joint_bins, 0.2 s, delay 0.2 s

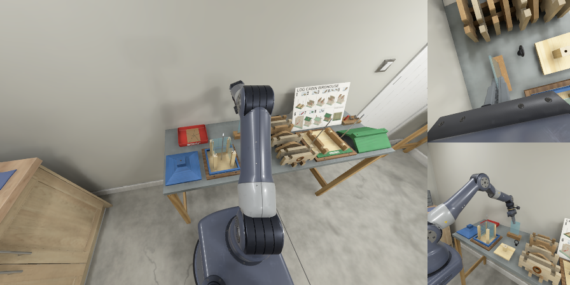R joints 12 59 49 -21 70 -94, 654 -199 163, -1 -34 -94, -100 2 0, 3. Torso joints 595. Base. Head -12 50. Camera 18 137 756, 63 -13 -77, -21 -98 0

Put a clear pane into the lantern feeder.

127 105 153 128 127 129 0 128 128 128 128 128 128
